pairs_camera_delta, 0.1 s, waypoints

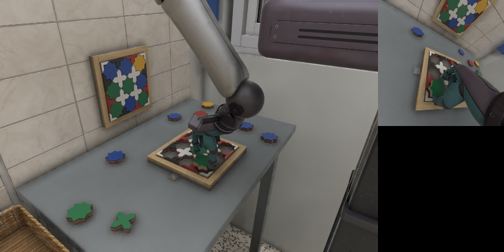R 42 89 678, 1 89 46, -52 -39 76, 27, tips 15 17 124, 16 74 125, 6 45 63, -11 43 56, -22 42 51. Base. Camera 449, -1 -89 -47

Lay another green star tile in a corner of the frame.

position x=+1 y=+4 z=+2 rotation rx=-0.1 ry=+0.0 rz=-0.3 grip=-15 thumb thumb_x=+1 thumb_y=+16 thumb_z=-2 index index_x=+1 index_y=-15 index_z=-3 middle middle_x=+0 middle_y=-1 middle_z=+1 ring ring_x=+0 ring_y=+0 ring_z=+0 little little_x=+0 little_y=+0 little_z=+0 | base forward=+0 left=+0 turn_left=+0.0
